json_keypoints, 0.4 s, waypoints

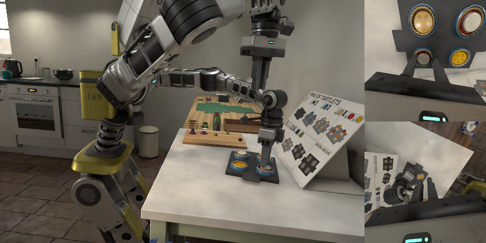R 420 -207 312, 0 0 -100, -89 -45 0, 12. L 508 -104 52, 0 0 -100, 50 87 0, 40. Base. Camera 219 -832 362, 0 97 -25, 100 1 5
{"right": {"points": [419.2, -207.3, 432.5, 433.7, -200.2, 312.5, 405.5, -214.4, 312.4]}, "left": {"points": [508.0, -104.4, 172.4, 523.0, -77.7, 52.5, 493.0, -130.0, 52.3]}, "base": [0.0, 0.0, 0.000]}

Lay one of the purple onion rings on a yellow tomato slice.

{"right": {"points": [419.5, -206.7, 432.3, 434.0, -199.7, 312.3, 405.8, -213.9, 312.3]}, "left": {"points": [447.3, 34.8, 180.5, 464.6, 65.8, 60.6, 429.7, 4.8, 60.5]}, "base": [0.1, 0.0, 0.000]}
